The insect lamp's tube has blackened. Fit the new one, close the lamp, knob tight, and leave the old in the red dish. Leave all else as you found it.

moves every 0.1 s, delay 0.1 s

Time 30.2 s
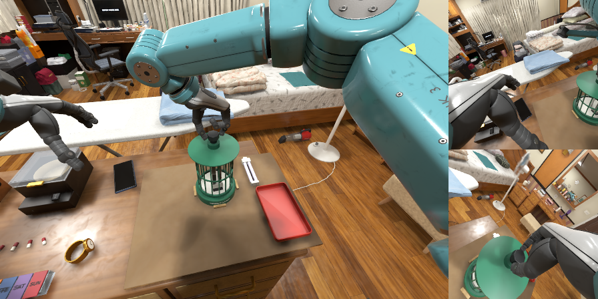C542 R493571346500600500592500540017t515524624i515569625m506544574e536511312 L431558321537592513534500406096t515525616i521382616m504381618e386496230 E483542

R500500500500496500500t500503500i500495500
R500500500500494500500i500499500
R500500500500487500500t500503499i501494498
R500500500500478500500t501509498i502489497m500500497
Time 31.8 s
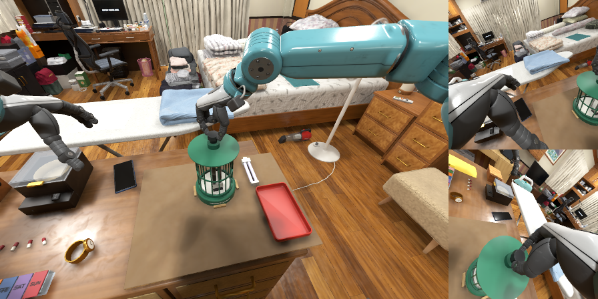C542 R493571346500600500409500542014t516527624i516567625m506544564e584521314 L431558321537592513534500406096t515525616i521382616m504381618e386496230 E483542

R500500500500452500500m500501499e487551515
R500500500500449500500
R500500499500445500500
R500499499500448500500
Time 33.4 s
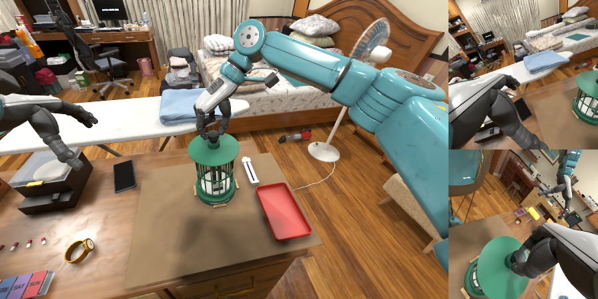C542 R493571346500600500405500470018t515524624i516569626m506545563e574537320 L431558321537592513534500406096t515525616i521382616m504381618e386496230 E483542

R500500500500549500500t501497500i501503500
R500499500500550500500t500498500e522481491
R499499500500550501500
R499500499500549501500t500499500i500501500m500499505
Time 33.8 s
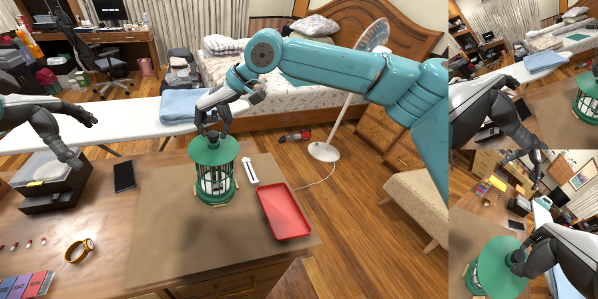C542 R493571346501600500408501540021t516522624i516572626m506545563e584530317 L431558321537592513534500406096t515525616i521382616m504381618e386496230 E483542

R500500500500550501500i499501500m500500506e491493502
R500500500500552500500m500500506
R499500501500555500500m500500506
R499499501500558500500m500499505e457485507
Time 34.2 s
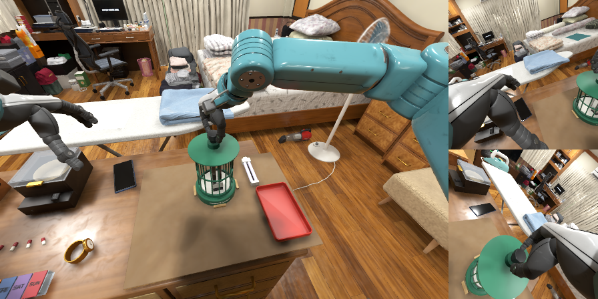C542 R493571345500600500459500591022t516522624i516572626m506544570e576526318 L431558321537592513534500406096t515525616i521382616m504381618e386496230 E483542

R499499500500559500500m500499504e451481505
R500500500500559500500e447483501
R500500500500558499500e445475494
R500500500500558499500e444467486 Le498501500
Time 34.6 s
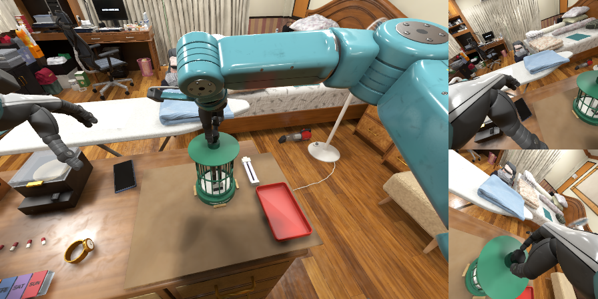C542 R493572346500600499541501591022t516522624i516573626m506543574e556519318 L431558321537592513535500406096t515525616i521382616m504381618e386496230 E483542

R500500500500559499500e446474483
R500499500501550500500e455485485
R499498500501528500500
hold
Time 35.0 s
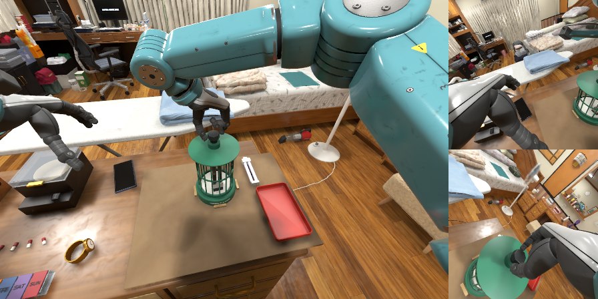C542 R493571346500600500589500546022t516522624i516573626m506543574e538511313 L431558321537592513535500406096t515525616i521382616m504381618e386496230 E483542

hold
hold
Rt500504500i500495500
R500500500500498500500i500494500
R501500500500497500500t500504500
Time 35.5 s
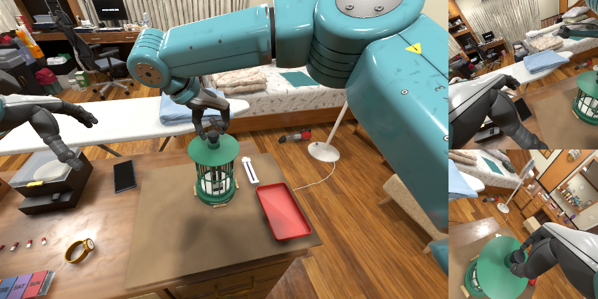C542 R493571346500600500589500546019t516523624i516571626m506543574e538511313 L431558321537592513534500406096t515525616i521382616m504381618e386496230 E483542

R500500500500497500500t499504500
R500500500500496500500t499500500
R500500500500492500500t500505499i501492498m500500499
R500500500500484500500t501511497i502486496m500500497
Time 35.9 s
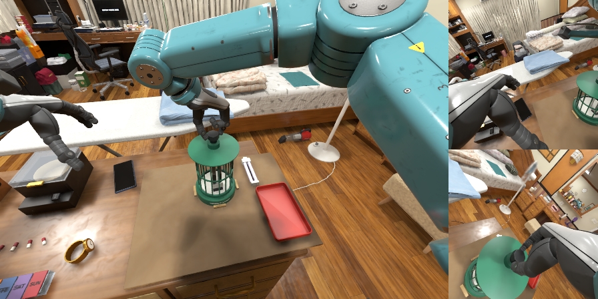C542 R493571346500600500586500551016t515525624i515568626m506543574e540510313 L431558321537592513534500406096t515525616i521382616m504381618e386496230 E483542

R500500500500474500500t501515496i502483495
R500500500500461500500m500500497e532490501
R500500500499449500500m500500497
R500500500499443500500m500500497
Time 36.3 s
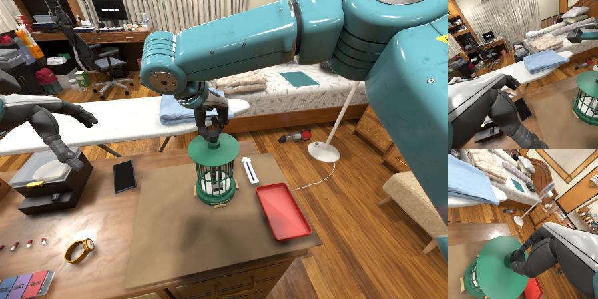C542 R493571346500600500555499583014t516527624i515567625m506543570e552507314 L431558321537592513534500406096t515525616i521382616m504381618e386496230 E483542

R500500500500442501500m500500497e554504501
R500500499500442501500m500500497
R500500499499443500500
R500500499499446500500m500500497e541518498
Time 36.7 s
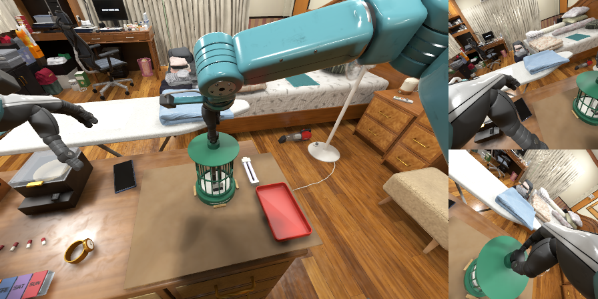C542 R493571346500600500475500597014t516527624i515567625m507544567e574511314 L431558321537592513534500406096t515525616i521382616m504381618e386496230 E483542

R500500500500449500500
R500500500500452500500
R500500500499454500500m500501498
R500500500499455500500e503532508 Le500500500
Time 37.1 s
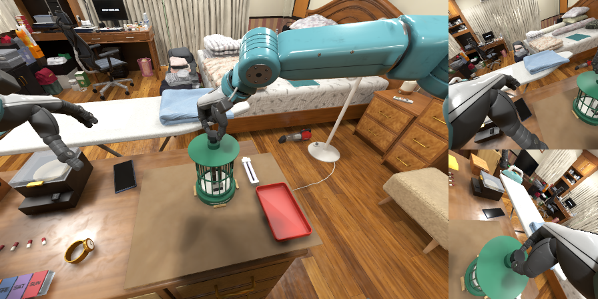C542 R493571346501600500417500555014t516527624i515567625m507544564e584520314 L431558321537592513534500406096t515525616i521382616m504381618e386496230 E483542

R499500500500452500500e492545513
R500500500500449500500
R501500500500445500500
R500500499500444500500
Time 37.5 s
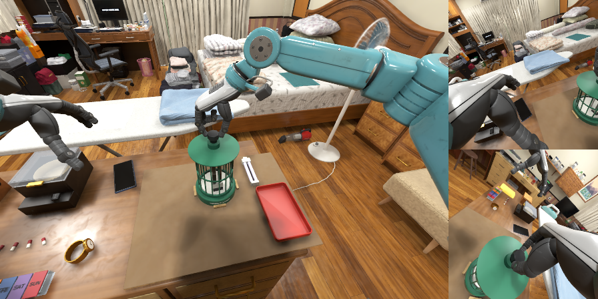C542 R493571346500600500401500489014t516527624i515567625m507545563e576534319 L431558321537592513535500406096t515525616i521382616m504381618e386496230 E483542

R500500499500460501500
R500500499500482500500
hold
hold
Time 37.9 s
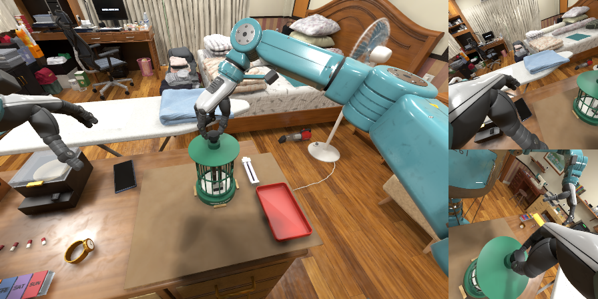C542 R493571346500600499416499445014t516526624i515566625m507545563e567536321 L431558321537592513534500406096t515525616i521382616m504381618e386496230 E483542

hold
R500500500500502500500t500512497i502487497
R501500500500506500500t500505499i501494499
R501500500500518500500t500499500i500501500
